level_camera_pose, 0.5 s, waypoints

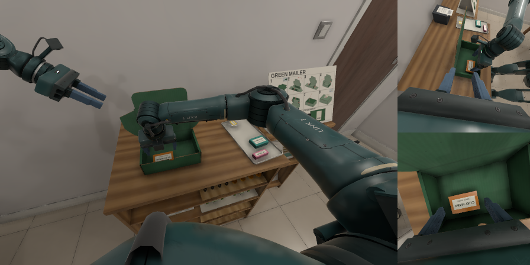R -148 421 368, -7 97 25, 96 0 27, 92. L -312 219 394, 69 70 19, 27 0 -96, 39. Base. Head -15 42. Camera 498, 0 67 74, 100 0 0
R463605342493597525596500527092 L422555348569570519527500404039 B500500500 E500500

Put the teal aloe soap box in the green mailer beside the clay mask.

R472597344496596526599500514089
